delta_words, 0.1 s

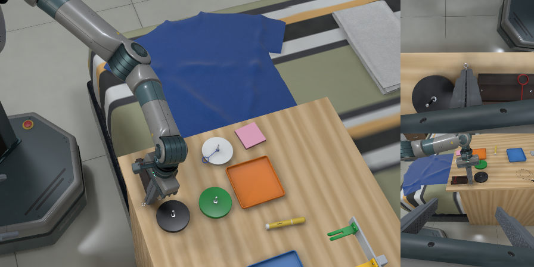R -383 1220 518, 66 65 39, 30 25 -92, 128. L -58 1524 681, -23 97 -12, -48 0 88, 0. Camera 1539, 5 86 51, 100 -6 0

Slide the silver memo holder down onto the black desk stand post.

R right 0 tipaway 0 L up 9 close 1
